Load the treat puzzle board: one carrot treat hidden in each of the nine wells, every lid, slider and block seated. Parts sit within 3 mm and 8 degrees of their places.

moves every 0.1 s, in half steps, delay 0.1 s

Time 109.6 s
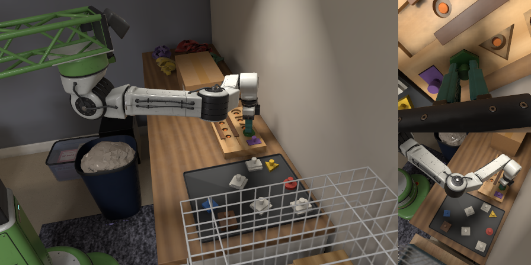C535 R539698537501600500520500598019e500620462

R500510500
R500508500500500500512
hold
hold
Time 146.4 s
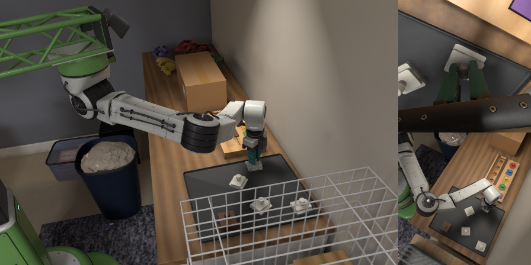C535 R539704491500600500569500572019e491620424

R499466502500494500500e501466496
R496458505500482500500
R492460509499470502500
R491464514499464502500
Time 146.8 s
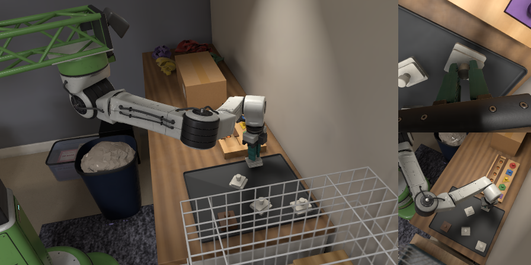C535 R538697491500600500562500578019e491615424

R490466518500462500500
R488472521500462500500
R487476523500462500500
R484478526500460500500e507476511
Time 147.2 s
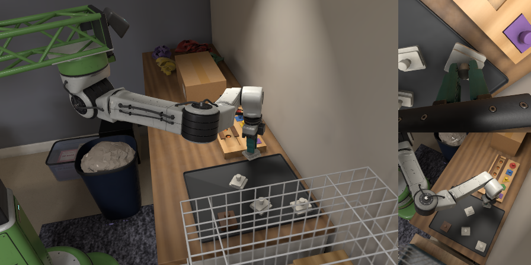C535 R536691495500600500541500591019e492612424

R483480527500460500500e505476509
R482482529500462500500e510480513
R482486529500462500500e505484512
R483488530500462500500e507490516
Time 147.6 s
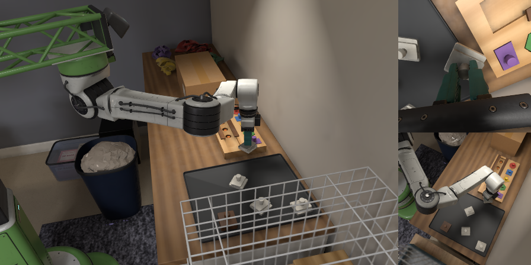C535 R532686501501600500510500599019e493607427

R482490532500462503500
R481492533500462503500
R479496532500462500500
R479496532501460498500e508486522
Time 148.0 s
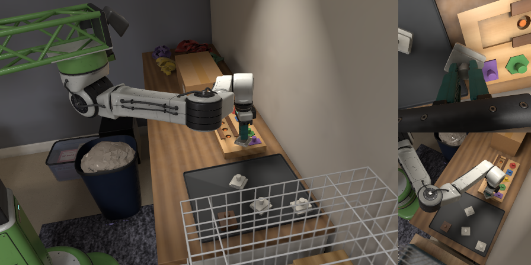C535 R529684508500600500482500598019e495607431

R482498532500460500500
R480502530500462500500
R481502533500462500500
R480510530500462500500
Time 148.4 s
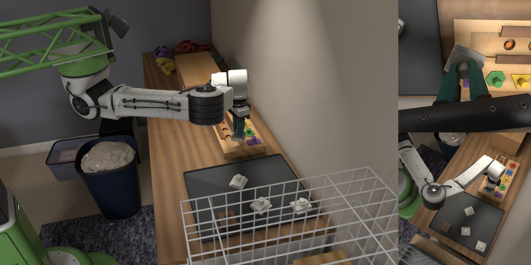C535 R525683514500600500458500591019e496606435

R482514532500462500500
R482524529500462500500
R484532526500464500500e508508522
R489538517500476500500
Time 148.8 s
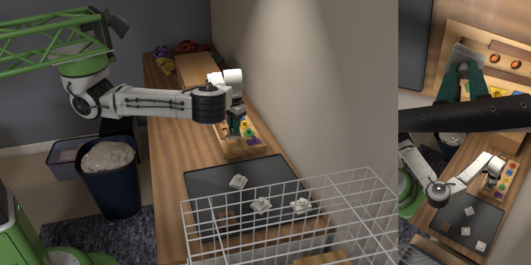C535 R521686520500600500434500575019e498608440

R495536509500488500500
R497524503
hold
hold
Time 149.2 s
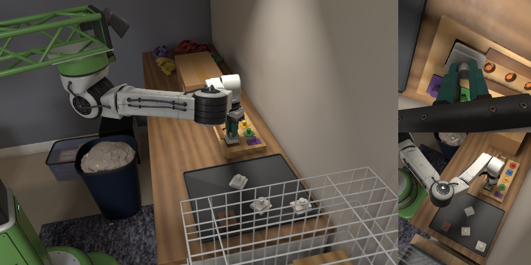C535 R519692523500600500426500567019e498612442

hold
R500504500
R500508500
R500512500
R500514500
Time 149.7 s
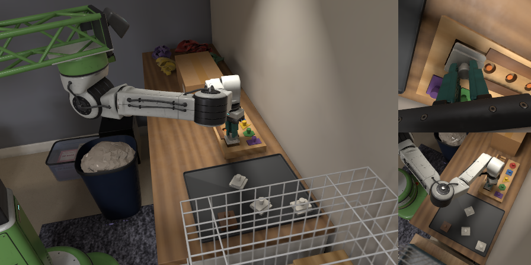C535 R519693523500600500426500567019e498612442

R500514500
R500514500
R500512500
R500514500
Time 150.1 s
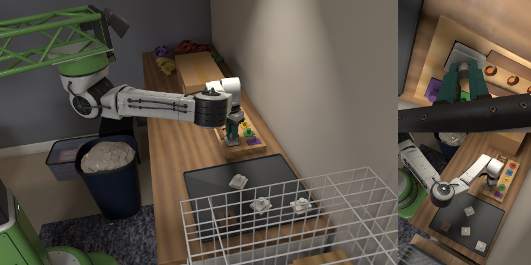C535 R519696523500600500426500567019e498614443

R500514500
R498514499
hold
R500504500
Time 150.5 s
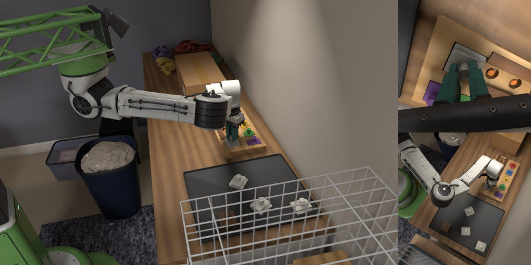C535 R519698523500600500426500567019e498615443

hold
R500502500
hold
R499502504
R497502516
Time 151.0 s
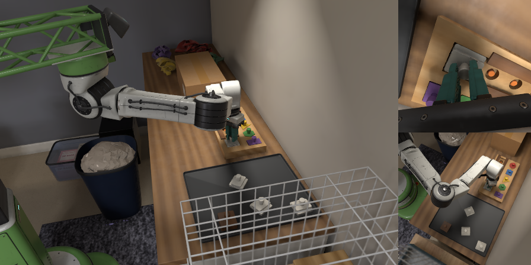C535 R519698523500600500426500567019e498616443

R495502532e507494529
R489502548e508498540
R487502557e509500552
R486502561e508500553
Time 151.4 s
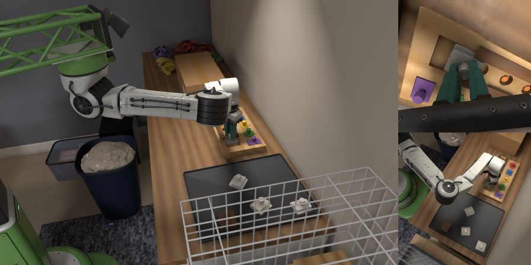C535 R518698530500600500426500567019e499616448

R488502562e507502558
R488502562501502498500e504504552
R488502562e502504554
R486502561e501502555
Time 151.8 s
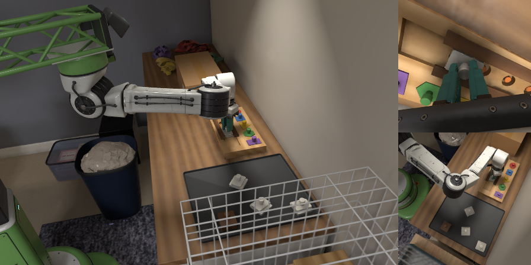C535 R515698543500600500426500568019e501617460

R486502561e500502557
R489502561e497504557
R489502561e496502559
R488502562e493502559
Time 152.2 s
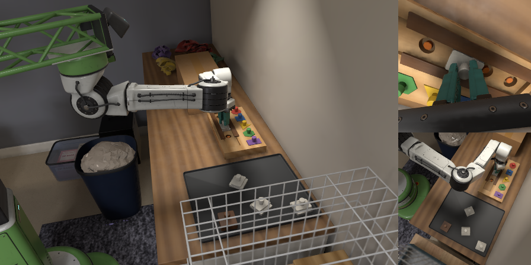C535 R512698558500600500427500568019e500619475

R486502561e491502558
R488502562e489502561
R487502560e489498558
R489502558
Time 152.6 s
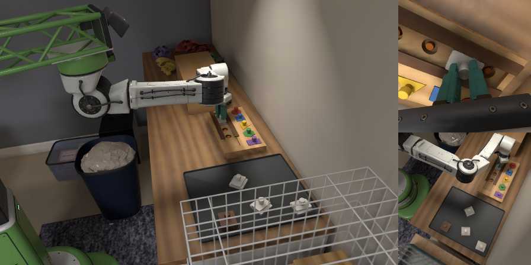C535 R510698569500600500427500568019e498619485

R489502551
R490502541
R494502526500500500512
R497502513
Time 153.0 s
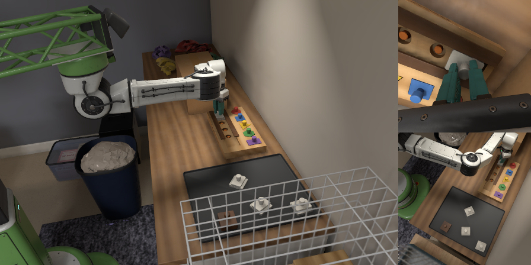C535 R508698579500600500426500568019e495620495

hold
R500502500
hold
hold
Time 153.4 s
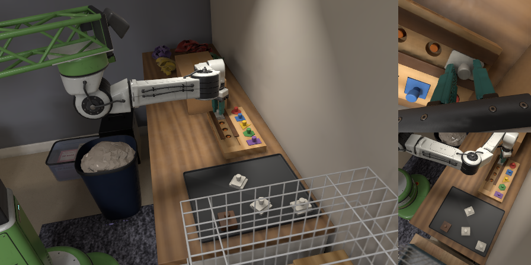C535 R507698580500600500426500568031e495621497

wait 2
R501486498
R502468494
R504456470500506500500
R504454441500512500504e522460438
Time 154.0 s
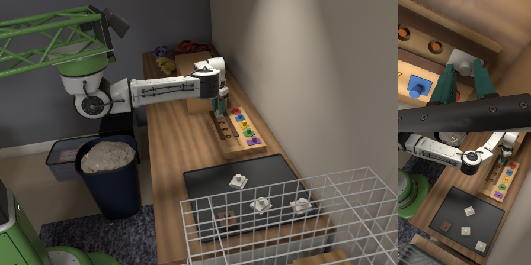C535 R508694579500600500427500568031e496618494

R510462412500518500500e525462409
R510478397500520500500e521472398
R512490388499522502500e516482389
R512492388499524502500e508484390
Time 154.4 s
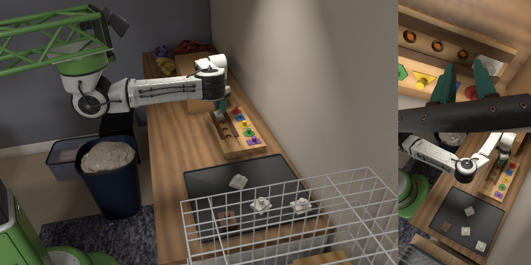C535 R510687560501600500436500577035e501612473

R512498388499524502500e502488390
R512494388500524500500e495482395
R510504387499524502500e489488393
R512498388500524500500e483484395
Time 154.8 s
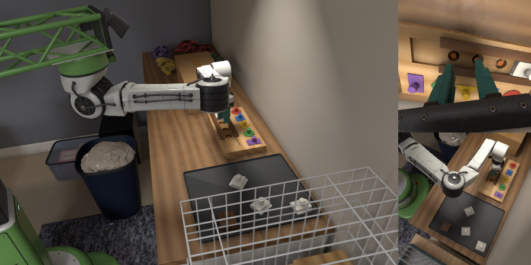C535 R512685536501600500451500587035e500609450

R512506388500524500500e476492397
R512504388500522500500e470492398
R512506388499522502500e465492401
R512508388499524502500e460490407
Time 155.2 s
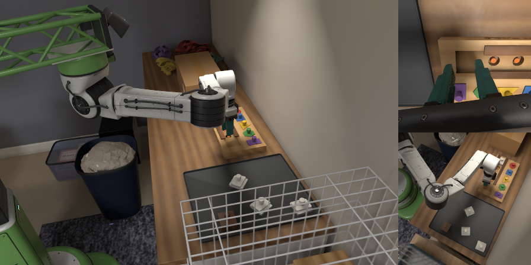C535 R515686516501600501464500593035e496609434

R512510388499524502500e456490409
R512510388500524500500e450492413
R510512390500524500500e446494417
R511516392500522500500e446494427
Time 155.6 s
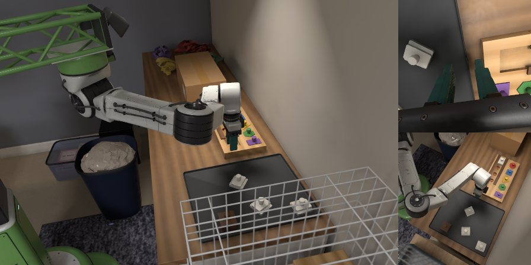C535 R517687492500600500481500598035e486608414

R509520401499520502500
R509520417500516500500
R506526443500510500500
R503528468
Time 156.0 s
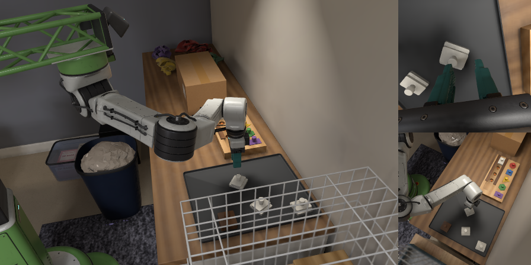C535 R520690472500600501496499600035e476609401

R502518488
hold
hold
hold
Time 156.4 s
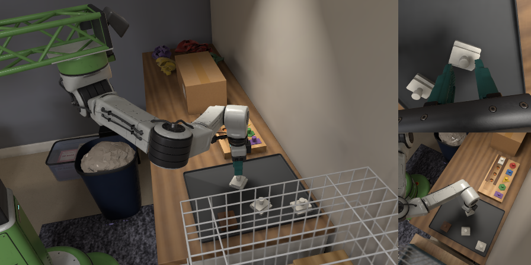C535 R520694467500600500497500600035e474611399

hold
R503518500
R505534497
R504546498
R503544500498500499466
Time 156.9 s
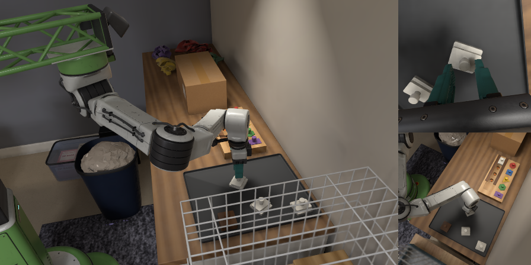C535 R521698467500600500497500600035e474613400

R500534500e505512507
R501520498e503500503
hold
hold
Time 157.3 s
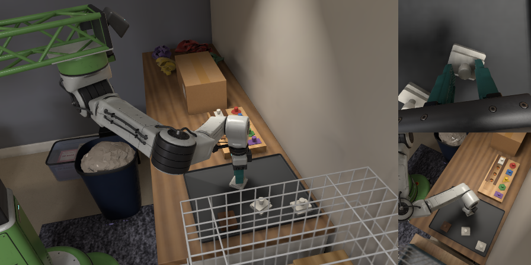C535 R521704467500600500497500600026e475617401

hold
hold
hold
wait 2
R499488502
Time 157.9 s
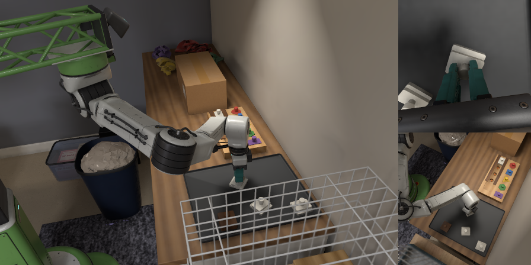C535 R521704467500600500497500600019e475617401

R499472507500498500500
R500456526500490500500
R499452551502480501500
R499456574500470500500
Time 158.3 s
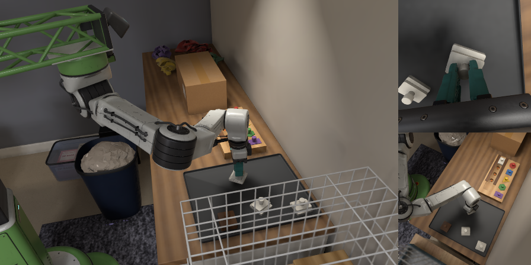C535 R521697471501600500492500600019e476614401

R497466586500466500500e546472554
R496474593500466500500
R498480594500466500500
R497486596500466500500
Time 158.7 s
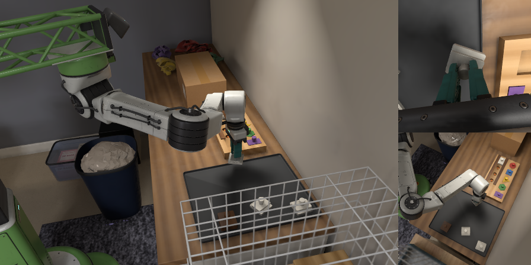C535 R520690491500600500466500594019e487609415

R498490597500466500500e543494574
R498494597500466500500e540492577
R498500594502466501500e536496579
R497508586502472501500
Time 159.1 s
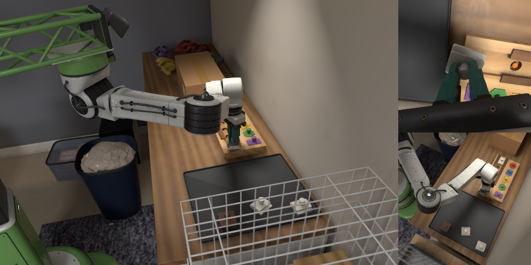C535 R520688509500600500446500584019e493609428

R498514571501478498500
R499520546501486498500
R499524523
R501518506
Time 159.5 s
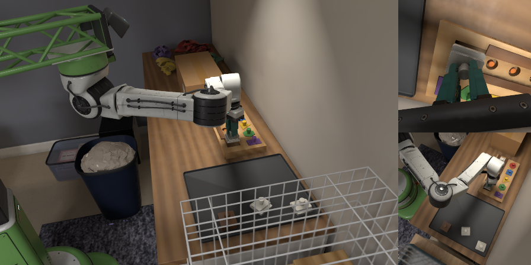C535 R519691522500600500435500576019e498611441

hold
R498502499
hold
hold
R500504500
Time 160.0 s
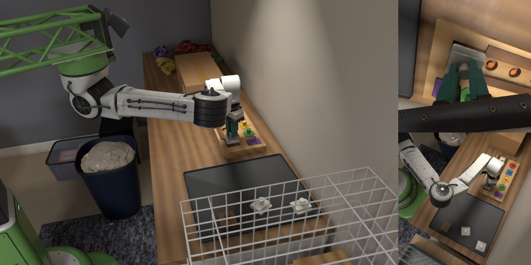C535 R519692522500600501435500576019e498613442

R500508500
R500512500
R499514502500502500500
R499514502
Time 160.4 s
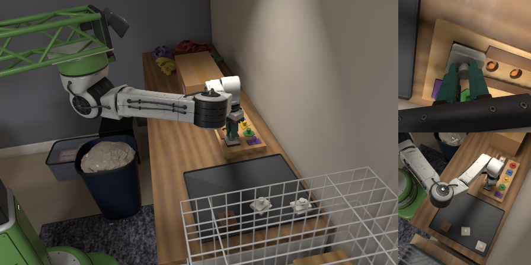C535 R519694522500600500435500576019e498614442

R500514500
R500514500
R500512500
R500512500
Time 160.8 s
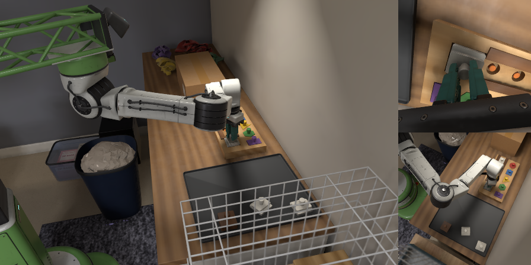C535 R519697523500600500435500576019e498616442

R500512500
R500510500
R498506499
hold
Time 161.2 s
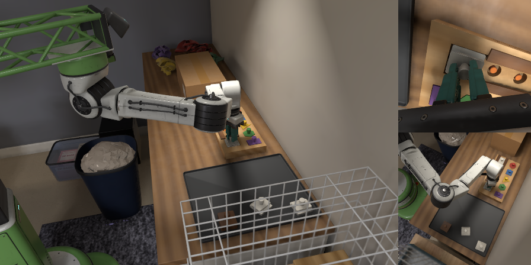C535 R519698523500600500435500576019e498617442

hold
R497502513
R496502527e507494526
R491502542e510492539
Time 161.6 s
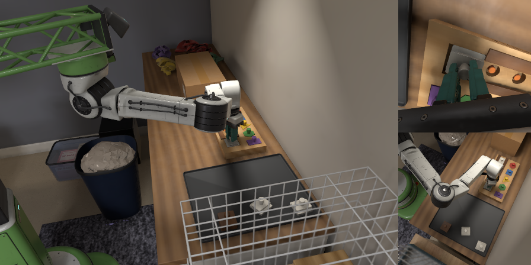C535 R519698524500600501435500576019e498617443

R488502552
R487502560
R487502560
R487502560
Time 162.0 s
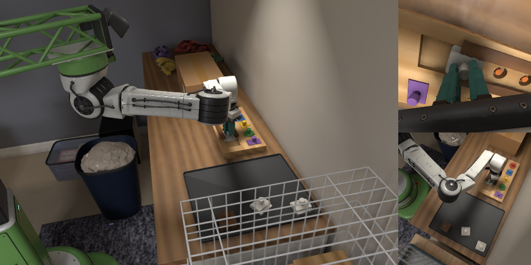C535 R517699535500600500435500576019e500617452

R487502560
R489502561e503496557
R487502560
R487502560
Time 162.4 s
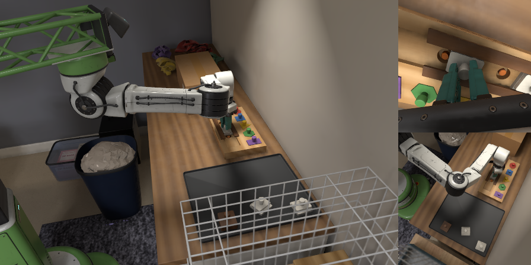C535 R514699548500600500435500576019e501619464

R489502558
R489500558
R490500554
R491502542e496492543
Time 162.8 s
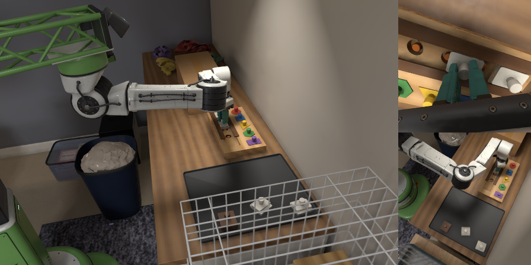C535 R512698560500600500435500576019e500620476

R493502531500500500511e496492530
hold
R499502504
hold
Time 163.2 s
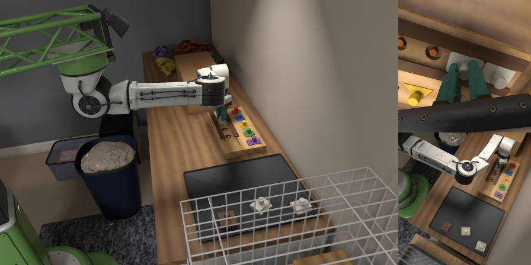C535 R510699565500600500435500576027e499620483

hold
hold
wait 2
R500486500
R501470496
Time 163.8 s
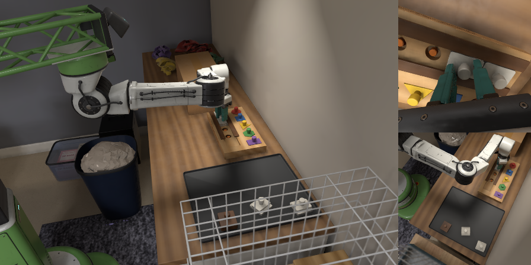C535 R510698565500600500435500576030e499620483

R506456474500504500500
R510454446500510500504
R516462417500516500500e510466418
R517474403500518500500e506468404
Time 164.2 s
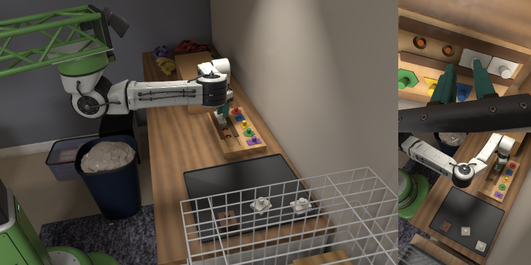C535 R513688555500600500441500580030e501614471

R519484394500520500500e502474403
R519490394499520502500
R521490393499520502500
R521492393500520500500e485480405
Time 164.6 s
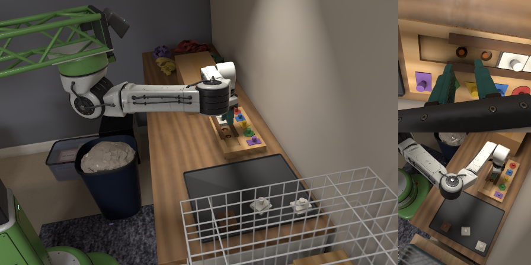C535 R516685536500600500451500587034e501611455

R521496393500520500500
R519498394500520500500
R519498394499520502500
R521500393497520500500e466488418
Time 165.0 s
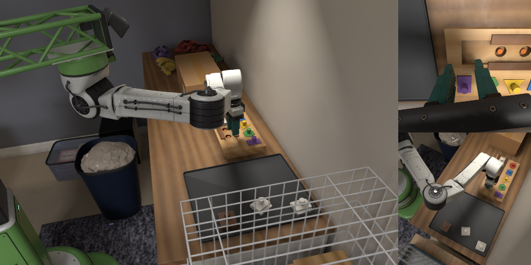C535 R521684511500600501466499594034e494609430

R521500393498520499500
R521502393500520500500e458486425
R519504394499520502500e457490429
R521504396499520502500e457490436
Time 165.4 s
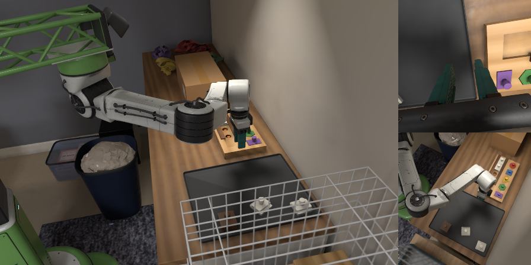C535 R525684491500600500479500598034e488607418

R522506394500520500500e456490440
R521510393500520500500e451496439
R521506393500520500500e452492445
R519514394500520500500e456496453
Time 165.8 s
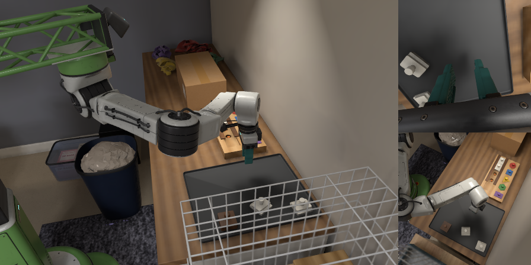C535 R530685468500600500493500600034e479606404

R521516396498520499500
R520518397498520499500
R516524407500518500500
R514528423500514500500
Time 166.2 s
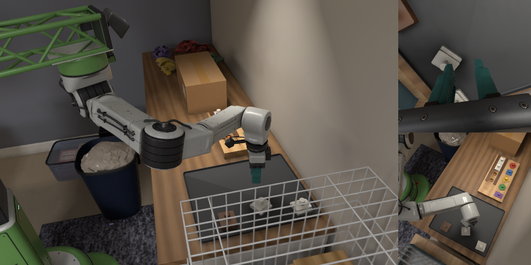C535 R534688447500600500508500600034e470608396

R510532454500508500500
R505530478e498506499
R501520493
hold
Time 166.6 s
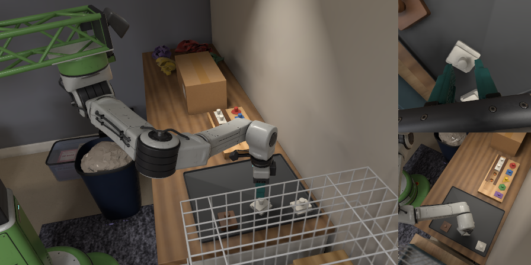C535 R536694438500600500513500599034e467611393

hold
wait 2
R504506498
R505510497
R507520495500502500500
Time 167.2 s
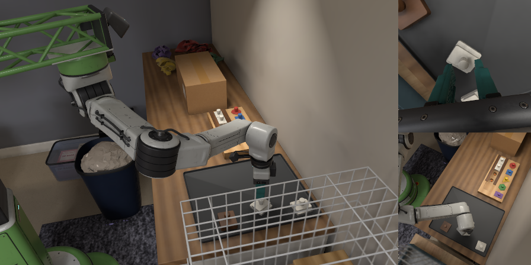C535 R536694438500600500513500599034e467611393

R507528495
R505538497
R501542498500500500467
R498534499
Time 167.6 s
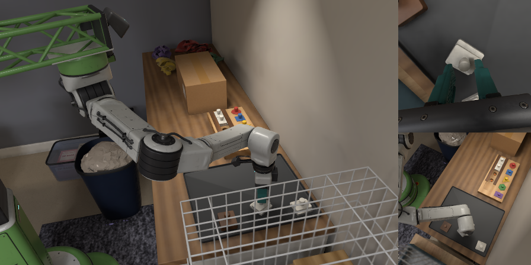C535 R538699437500600500514500599034e468615394

R498520499
hold
R500504500
hold
